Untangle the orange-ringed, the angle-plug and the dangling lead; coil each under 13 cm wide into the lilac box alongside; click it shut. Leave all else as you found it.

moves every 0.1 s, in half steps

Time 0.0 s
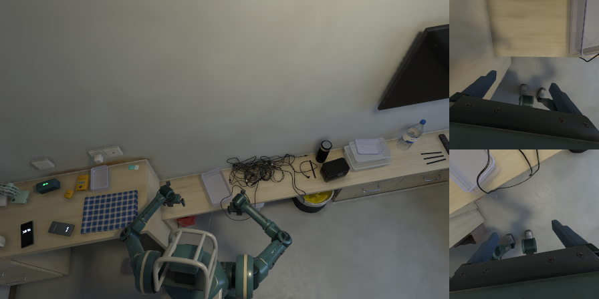C560 R491942393500600501600500494110e544896339 L389942408500600500600500495110e344895348

hold
B500499500
B501497501
B503494501
B505490502
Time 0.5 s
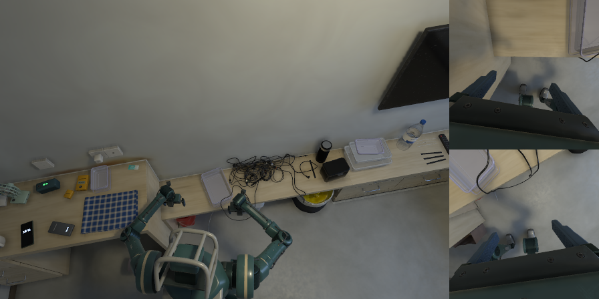C560 R492942393500600501600500494110e545896340 L390942409500600500600500495110e345895349

B506487502
B508484503
B509481503
B510478504
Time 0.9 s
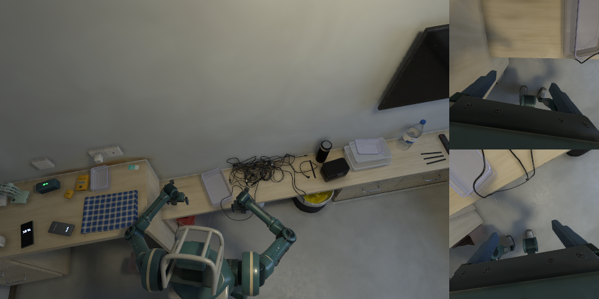C560 R498942396500600501600500495110e551896343 L396942411500600500600500496110e351895351

B511475505
B513473505
B514470505
B515468506
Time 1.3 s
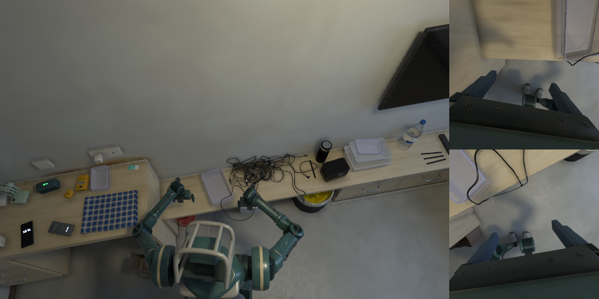C560 R508942402500600500600500497110e561896349 L405942415500600500600500498110e362895354

B515466506
B516465507
B517463507
B518462507
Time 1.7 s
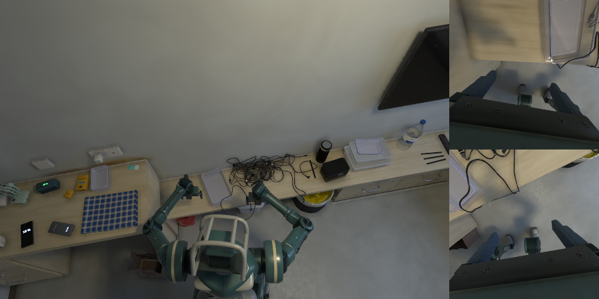C560 R520942409500600501600500499110e575896357 L418942420500600500600500499110e375895358

B519460507
B519459507
B519459507
B519459507
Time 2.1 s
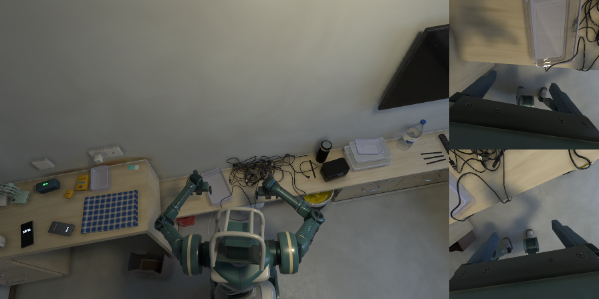C560 R535942417500600500600500501110e591896367 L432942427500600500600500502110e391895364

B519460508
B519460508
B519460507
B518460507
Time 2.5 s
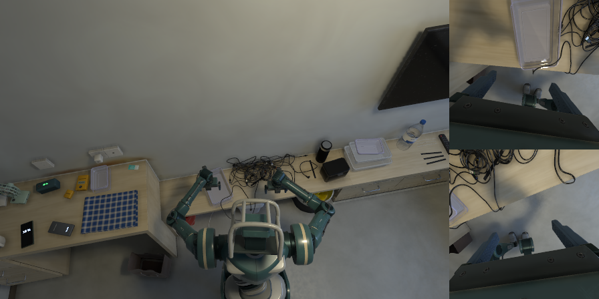C560 R547942425500600501600500503110e606896378 L444942433500600500600500503110e407895370

B517462507
B517464507
B517465506
B516466506
